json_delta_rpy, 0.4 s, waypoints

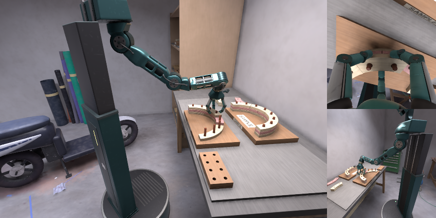R 500 -332 96, 0 0 -100, -74 -68 0, 54, tips 0 -33 151, 28 16 151, -35 20 152. Base. Camera -373 -811 573, 60 68 -43, 73 -68 -5

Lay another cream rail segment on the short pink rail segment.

{"arm": {"position": {"x": -3.4, "y": 2.6, "z": 30.1}, "grip": 0.48, "thumb": {"thumb_x": 0.0, "thumb_y": -10.5, "thumb_z": 1.0}, "index": {"index_x": 10.2, "index_y": 5.7, "index_z": 1.1}, "middle": {"middle_x": -6.5, "middle_y": 4.3, "middle_z": 0.0}}}
